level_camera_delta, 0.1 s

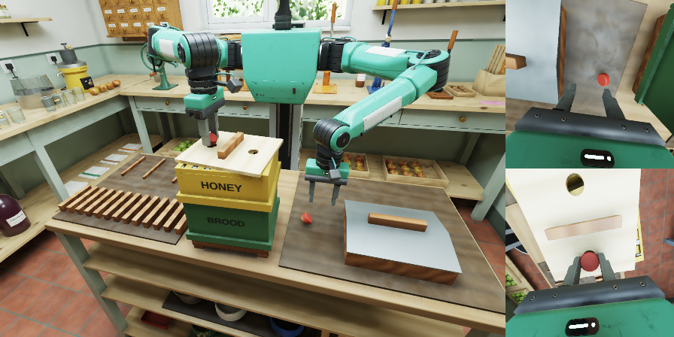R -122 274 607, 0 100 0, -37 0 -93, 34. L 189 475 587, 0 100 0, -96 0 28, 52. Camera 587, -2 52 85, 100 4 0

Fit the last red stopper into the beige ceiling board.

R500496500500500500490 L500500500
